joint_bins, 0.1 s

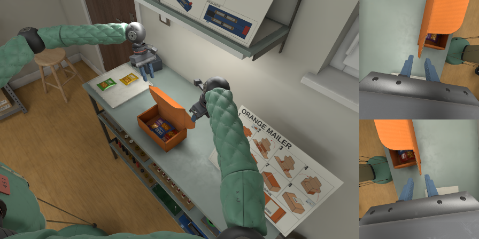R joints 101 47 -101 99 110 -71 -41, 812 -180 216, -2 34 -94, 100 0 -2, 30. L joints 85 44 -79 97 101 -84 -38, 820 155 213, -4 -34 -94, -100 1 4, 30. Torso joints 693. Base. Camera 334 -595 948, 43 47 -77, 74 -68 0

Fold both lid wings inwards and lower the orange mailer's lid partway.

128 128 128 128 128 128 128 70 128 128 128 128 128 128 128 70 128 128 128 128
